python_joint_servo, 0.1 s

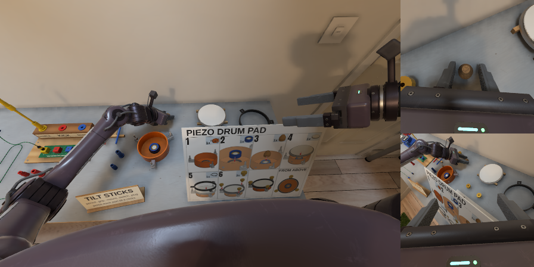R joints 82 130 -64 144 -42 41 -80, 336 -278 1137, 49 61 -62, 63 -74 -24, 110. L joints 36 31 -46 81 -40 -26 -128, 631 77 822, 53 -44 -72, -63 -77 0, 42. Torso joints 730. Base. Camera 122 -11 1427, 53 -8 -85, -14 -99 0
right.servo_j([1.428, 2.276, -1.112, 2.514, -0.736, 0.720, -1.400])
right.gripper.move(0.110)
left.servo_j([0.628, 0.538, -0.804, 1.409, -0.695, -0.459, -2.239])
left.gripper.move(0.042)
torso.move(0.730)
base.move(0.000, 0.000, 0.000)

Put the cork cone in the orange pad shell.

left.gripper.move(0.023)
